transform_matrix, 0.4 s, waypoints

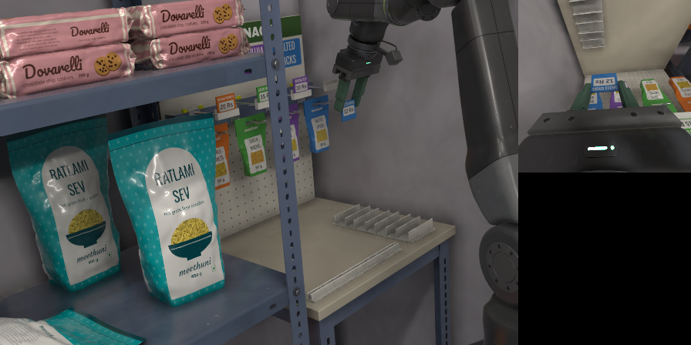R 645 -56 305, 35 14 -93, -35 94 0, 49. Base. Camera -539 658 547, 89 -36 -27, -40 -91 -10
matrix: -0.868 -0.352 0.349 0.645 -0.325 0.936 0.135 -0.056 -0.374 0.004 -0.927 0.305; gripper: 0.049
base: 0.000 0.000 0.000

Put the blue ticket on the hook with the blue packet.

matrix: -0.867 -0.352 0.352 0.710 -0.325 0.936 0.135 -0.085 -0.377 0.002 -0.926 0.377; gripper: 0.047
